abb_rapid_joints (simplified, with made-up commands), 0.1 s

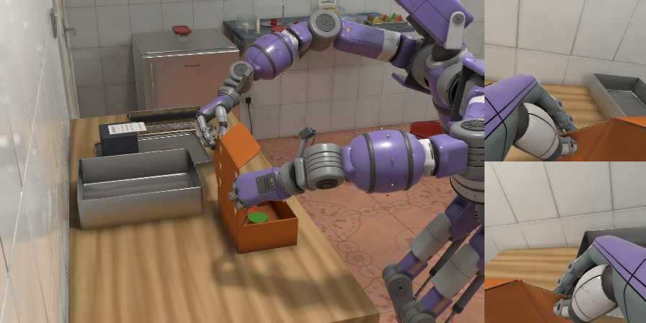R joints 135 9 -138 58 12 21 171, 692 67 179, -10 73 -68, 99 15 1, 0, tips 15 38 125, 24 54 125, 6 53 126, -10 40 66. L joints 120 66 -99 70 133 -38 11, 642 344 178, 16 -72 -68, -98 -20 -1, 0, tips 15 -39 125, 24 -54 125, 6 -54 126, -10 -40 66. Torso joints 430. Base. Camera 743 1392 752, -8 -90 -43, -100 9 0
T_ROB_R: MoveAbsJ [135.1,9.4,-137.7,58.1,12.3,21.0,170.6], v10, fine, tool0;
T_ROB_R: g_MoveTo 0.0;
T_ROB_R: Set_thumb [14.9,38.5,124.5];
T_ROB_R: Set_index [23.9,53.5,125.5];
T_ROB_R: Set_middle [6.5,53.3,125.7];
T_ROB_R: Set_ring [-10.0,40.2,66.0];
T_ROB_L: MoveAbsJ [120.3,65.8,-99.3,70.3,133.1,-38.3,11.2], v10, fine, tool0;
T_ROB_L: g_MoveTo 0.0;
T_ROB_L: Set_thumb [15.4,-39.2,124.7];
T_ROB_L: Set_index [23.7,-54.2,125.2];
T_ROB_L: Set_middle [6.4,-53.7,126.1];
T_ROB_L: Set_ring [-9.9,-40.2,66.1];
Set_torso [429.8];
Set_base [0.0,0.0,0.0];

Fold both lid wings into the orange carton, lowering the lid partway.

T_ROB_R: Set_thumb [15.9,46.5,121.8];
T_ROB_R: Set_index [22.9,51.4,124.5];
T_ROB_R: Set_middle [6.5,50.6,124.0];
T_ROB_R: Set_ring [-10.0,40.2,63.0];
T_ROB_L: MoveAbsJ [120.3,65.8,-99.4,70.4,133.1,-38.3,11.3], v10, fine, tool0;
T_ROB_L: Set_thumb [15.4,-41.2,123.6];
T_ROB_L: Set_index [23.6,-51.6,125.2];
T_ROB_L: Set_middle [6.3,-51.6,124.5];
T_ROB_L: Set_ring [-9.9,-40.2,66.4];
Set_base [0.1,0.0,0.0];
